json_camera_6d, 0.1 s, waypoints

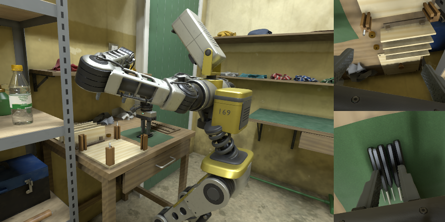R -119 115 1057, -6 97 21, -79 -18 58, 28. L -255 -57 864, -40 80 44, -81 -9 -58, 110. Base. Camera 1182, 6 -97 -22
{"right": {"position": [-0.119, 0.115, 1.057], "rotation": [-0.607, 0.136, -0.783, -0.792, -0.176, 0.584], "gripper": 0.028}, "left": {"position": [-0.255, -0.057, 0.864], "rotation": [0.432, 0.590, -0.683, -0.806, -0.086, -0.585], "gripper": 0.110}, "base": [0.000, 0.000, 0.000]}

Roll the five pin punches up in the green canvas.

{"right": {"position": [-0.119, 0.112, 1.056], "rotation": [-0.607, 0.137, -0.783, -0.793, -0.176, 0.584], "gripper": 0.028}, "left": {"position": [-0.255, -0.057, 0.864], "rotation": [0.432, 0.590, -0.682, -0.807, -0.086, -0.585], "gripper": 0.110}, "base": [0.000, 0.000, 0.000]}
